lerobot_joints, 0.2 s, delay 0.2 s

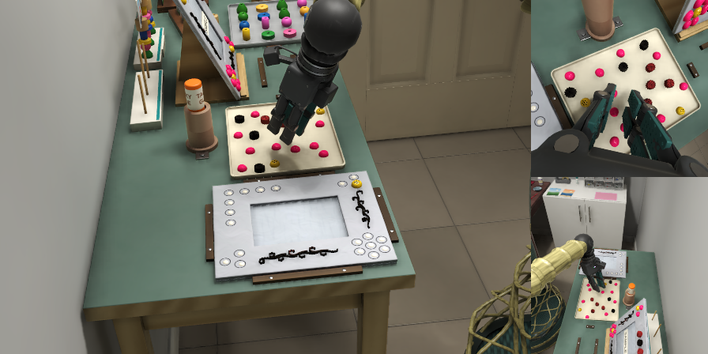R joints 122 26 72 123 90 84 -61, 618 -1 872, 37 -19 -91, -44 -90 1, 23. Torso joints 422. Camera 409 1018 1510, 20 -79 -58, -98 -20 -6
{"j1.pos": 121.6, "j2.pos": 26.0, "j3.pos": 71.5, "j4.pos": 122.8, "j5.pos": 90.3, "j6.pos": 84.4, "j7.pos": -60.6, "grip.pos": 21, "t1.pos": 421.8}

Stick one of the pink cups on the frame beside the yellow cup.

{"j1.pos": 120.8, "j2.pos": 25.7, "j3.pos": 70.6, "j4.pos": 123.3, "j5.pos": 88.9, "j6.pos": 83.7, "j7.pos": -59.6, "grip.pos": 21, "t1.pos": 421.8}
